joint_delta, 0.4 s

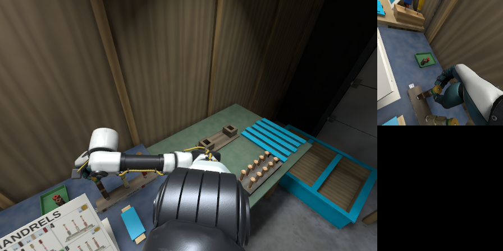R joints -4 47 122 32 -75 29, 426 -377 1005, 0 1 -100, 100 -8 0, 16, tips 14 30 124, 25 62 125, 7 61 125, -10 41 57, -22 42 51. Torso joints 446. Base. Head -79 40. Camera 8 -91 1558, 15 -75 -64, -98 -20 0

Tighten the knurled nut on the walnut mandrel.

R638194430056240678485t504514496i498491498m499493497r500502499l500499500 B500500500 E501500
